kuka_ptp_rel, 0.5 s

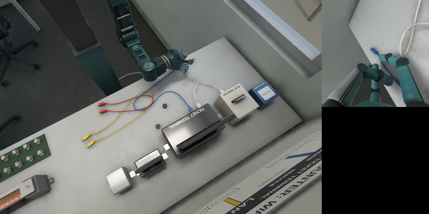R joints 94 -2 110 89 -104 105, 270 -248 56, 70 10 -71, -70 -13 -70, 27, tips 0 30 107, 16 9 152, -15 9 153. Torso joints 635. Base. Camera -76 -677 798, 15 34 -93, 87 -50 -5

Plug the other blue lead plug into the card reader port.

PTP_REL {A1 -0.96, A2 0.56, A3 -2.31, A4 -0.01, A5 0.06, A6 -0.76}
GRIP(27.6)
